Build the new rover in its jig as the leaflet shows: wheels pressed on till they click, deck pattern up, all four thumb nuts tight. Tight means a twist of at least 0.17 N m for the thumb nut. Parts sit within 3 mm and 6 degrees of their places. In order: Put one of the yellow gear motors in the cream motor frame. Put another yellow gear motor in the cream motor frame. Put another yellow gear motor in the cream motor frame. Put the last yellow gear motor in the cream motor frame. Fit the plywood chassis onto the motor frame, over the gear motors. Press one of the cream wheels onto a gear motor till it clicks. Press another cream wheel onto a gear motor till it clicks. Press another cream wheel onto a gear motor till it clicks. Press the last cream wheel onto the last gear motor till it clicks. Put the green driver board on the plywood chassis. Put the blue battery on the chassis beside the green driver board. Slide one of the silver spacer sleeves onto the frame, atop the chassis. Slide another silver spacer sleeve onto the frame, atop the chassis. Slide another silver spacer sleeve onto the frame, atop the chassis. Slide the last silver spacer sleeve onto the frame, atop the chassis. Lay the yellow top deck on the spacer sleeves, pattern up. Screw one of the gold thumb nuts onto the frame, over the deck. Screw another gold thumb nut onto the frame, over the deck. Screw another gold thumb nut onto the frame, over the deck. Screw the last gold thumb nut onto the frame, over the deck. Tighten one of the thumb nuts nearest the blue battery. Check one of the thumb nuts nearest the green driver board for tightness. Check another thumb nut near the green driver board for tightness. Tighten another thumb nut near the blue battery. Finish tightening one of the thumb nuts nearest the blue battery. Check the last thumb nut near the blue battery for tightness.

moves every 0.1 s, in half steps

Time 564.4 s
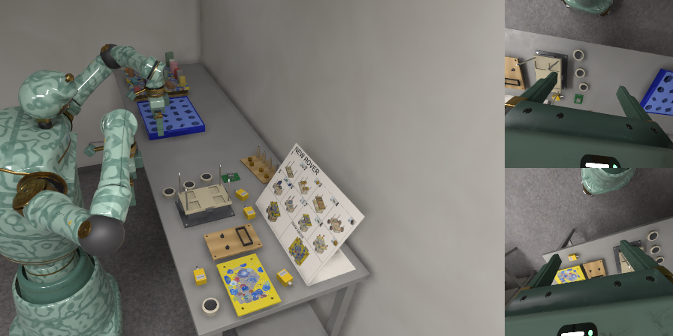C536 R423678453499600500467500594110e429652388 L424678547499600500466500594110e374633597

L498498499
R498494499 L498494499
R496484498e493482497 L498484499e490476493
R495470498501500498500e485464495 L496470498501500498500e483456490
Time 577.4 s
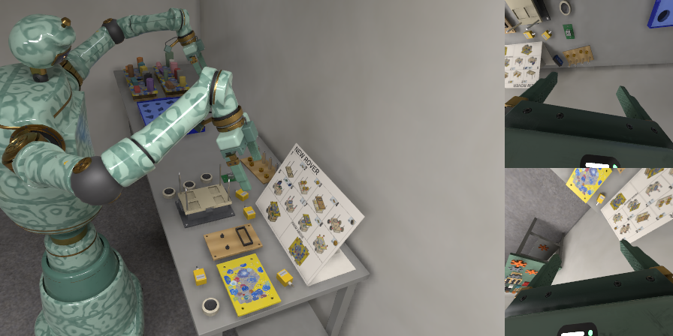C536 R509631420540591492519500598110e437611383 L460646602541591503493500600110e373615619

B528495487
B528495487
B528495487
B527495488
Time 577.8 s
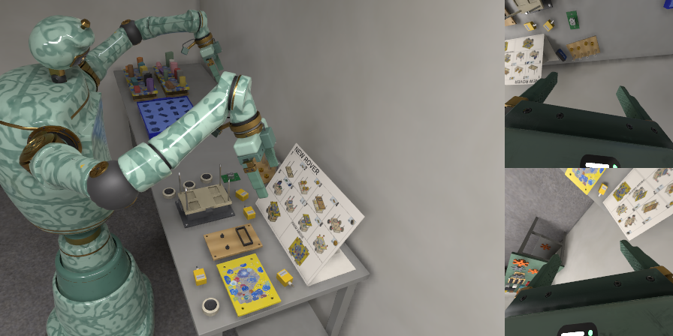C536 R519631414540591491523500597110e445611381 L479646598541591501498500600110e390615619

B526496488
B525496489
B523496489
B522496490
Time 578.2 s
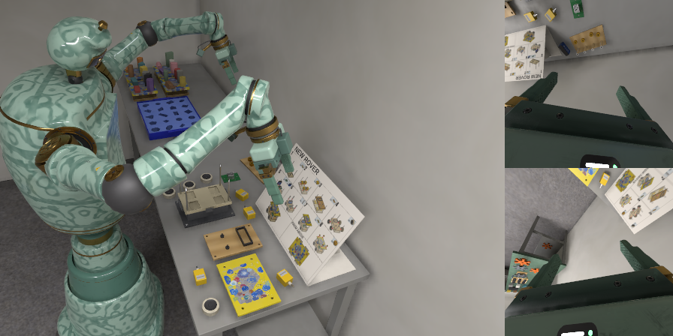C536 R527631410539591489526500597110e452611379 L492646595541591500501500600110e405615618

B520496491
B518497492
B516498493
B513498494
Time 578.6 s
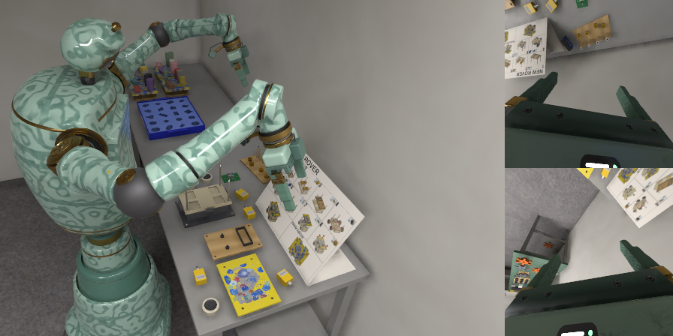C536 R534631406539591488529500596110e458611377 L504646591541591498503500600110e416615617

B510498495
L498498499 B508498496
B505499498
hold
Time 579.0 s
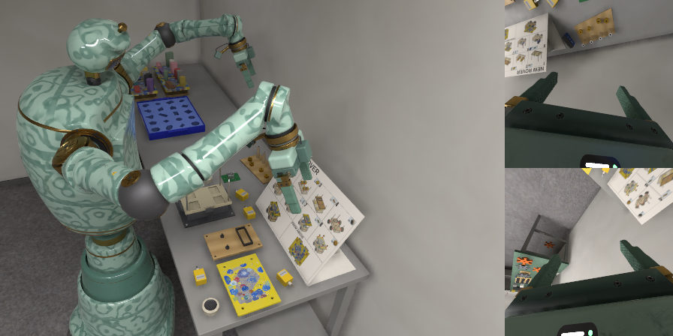C536 R537631403539591488530500595110e460611376 L509646590541591498505500600110e422615617

hold
hold
hold
hold
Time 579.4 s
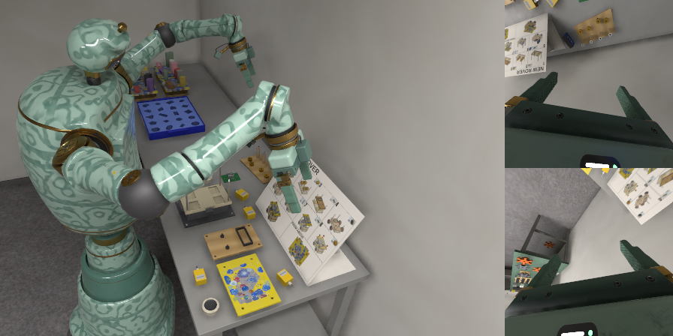C536 R536631404539591488530500595110e460611376 L509646590541591498505500600110e422615617

hold
hold
hold
hold
L499508488503504503460
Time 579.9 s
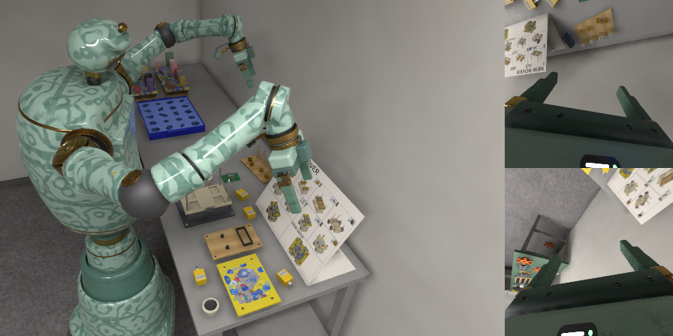C536 R536631404539591488530500595110e460611376 L509646590541591498505500600110e422615617

L497520477506508507460
L495538454509516513460
L494554431511524518479
L492570415515530525500
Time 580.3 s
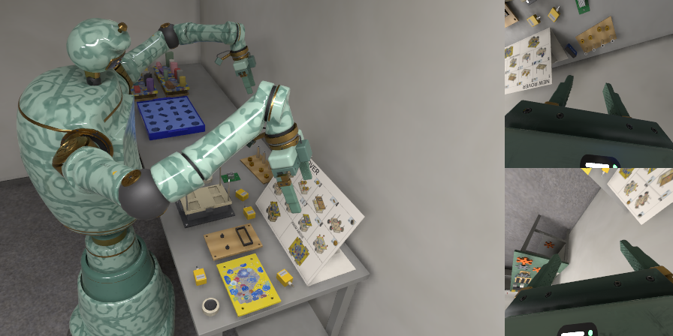C536 R536631404539591488530500595110e460611376 L508654581532595499516495599056e427615614

L493578404516534527500
L492578402514536528500
L490580401513536530500
L490580401511536529500
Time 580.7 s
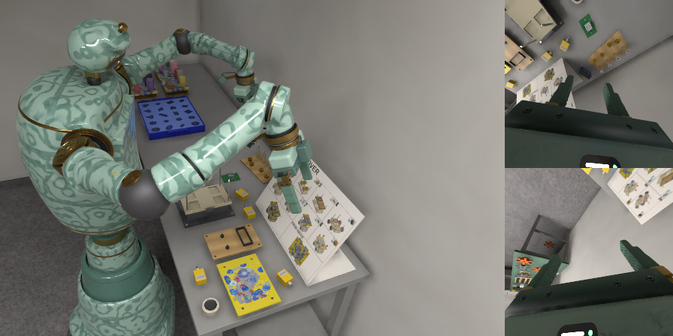C536 R536631404539591488530500595110e460611376 L507671560512599504542491590056e443617603

L492582402508536530500
L492584411505532527500
L492590426503528521500
L495602449501520516500
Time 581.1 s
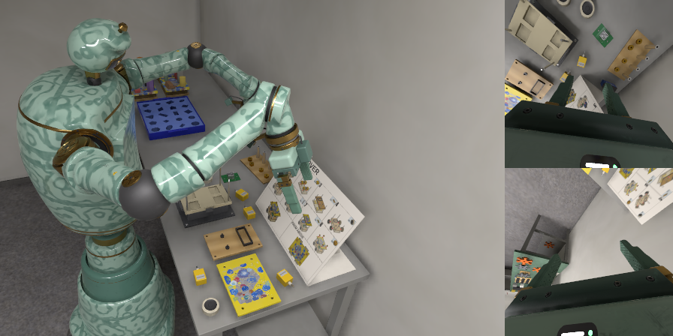C536 R536631404539591488530500595110e460611376 L505689542493599509564497577056e457625586

L497612472500512509500
L499620488
L501624498
L502622501
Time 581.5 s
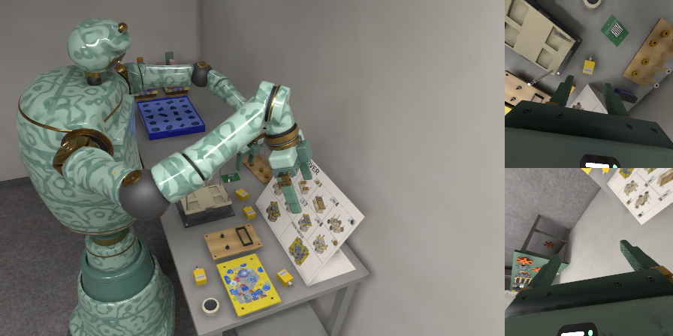C536 R536631404539591488530500595110e460611376 L505711537489599510568500573056e460641580

L501618503
L501600503
L500578504
L501546503
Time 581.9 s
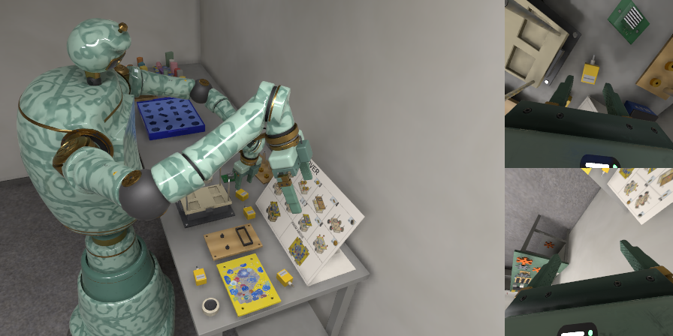C536 R536631404539591488530500595110e460611376 L505736537489599510568500573056e460654576

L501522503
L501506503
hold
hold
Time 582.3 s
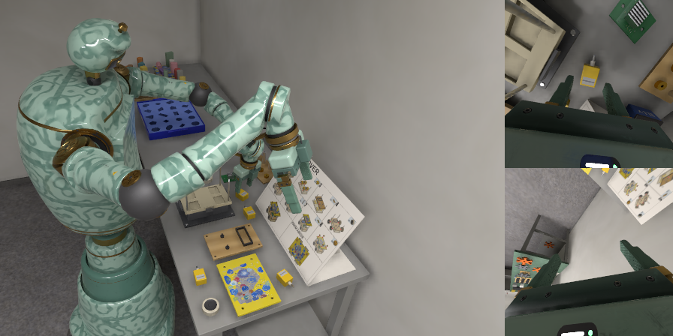C536 R536631404539591488530500595110e460611376 L505739538490599510568500573056e460656575

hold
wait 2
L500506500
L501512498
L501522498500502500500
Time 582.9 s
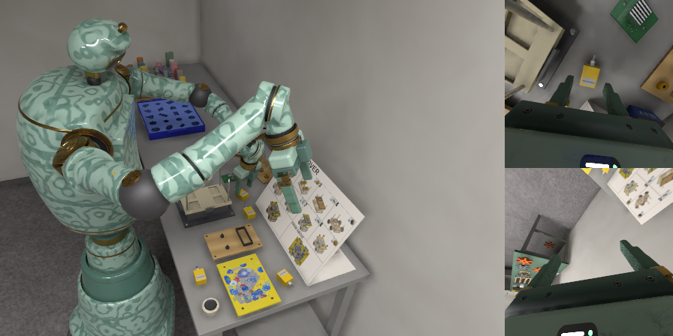C536 R536631404539591488530500595110e460611376 L505741537490599509568500573056e459657575

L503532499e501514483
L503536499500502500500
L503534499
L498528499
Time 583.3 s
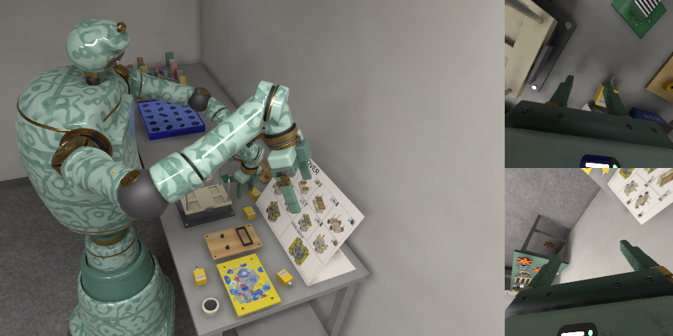C536 R536631404539591488530500595110e460611376 L506745537491599510569498573056e460660571

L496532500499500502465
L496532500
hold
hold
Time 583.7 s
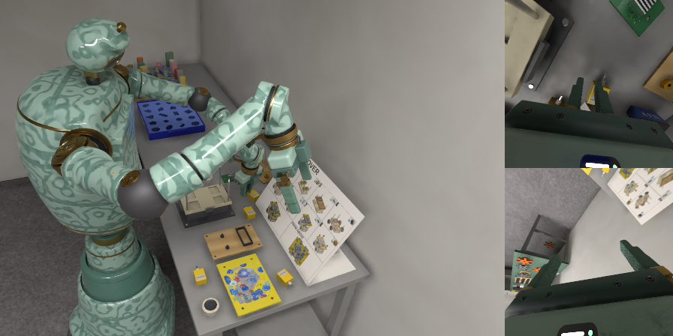C536 R536631404539591488530500595110e460611376 L508746538493599511569496573021e460660571

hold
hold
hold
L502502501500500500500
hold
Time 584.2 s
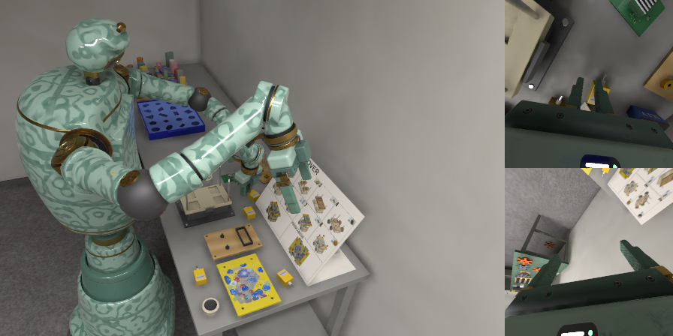C536 R536631404539591488530500595110e460611376 L508746538494599512569495573021e460659572

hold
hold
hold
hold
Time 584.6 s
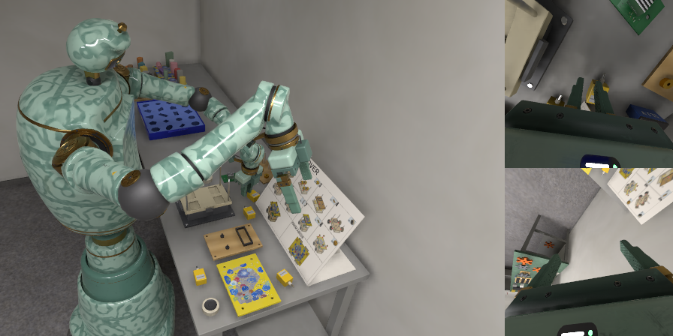C536 R536631404539591488530500595110e460611376 L508745538494599512569496573021e460660571

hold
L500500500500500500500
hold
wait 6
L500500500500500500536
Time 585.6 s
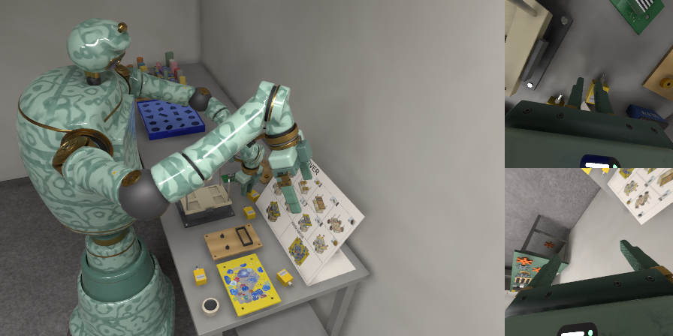C536 R536631404539591488530500595110e460611376 L508745538494599512569496573022e460659571

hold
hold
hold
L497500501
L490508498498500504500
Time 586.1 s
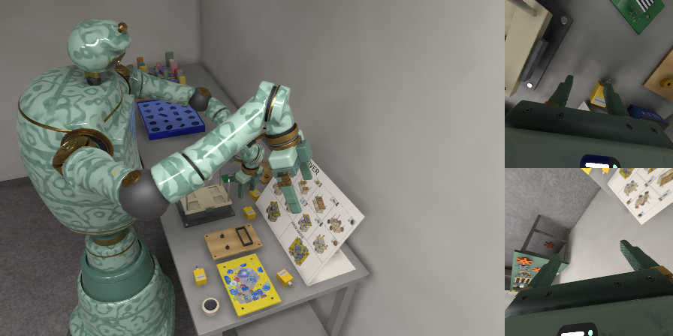C536 R536631404539591488530500595110e460611376 L508746538494599512569496573057e460660571

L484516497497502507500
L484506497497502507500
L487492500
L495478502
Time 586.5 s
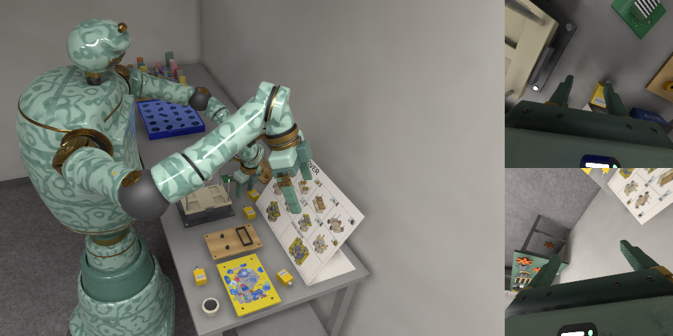C536 R536631404539591488530500595110e460611376 L506745537491599510569499572057e460659572

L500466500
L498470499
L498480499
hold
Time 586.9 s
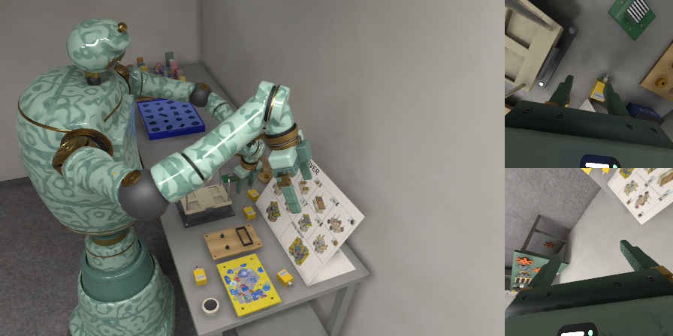C536 R536631404539591488530500595110e460611376 L506739537490599510569499572057e460656574

hold
hold
hold
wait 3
L504498500494502495500
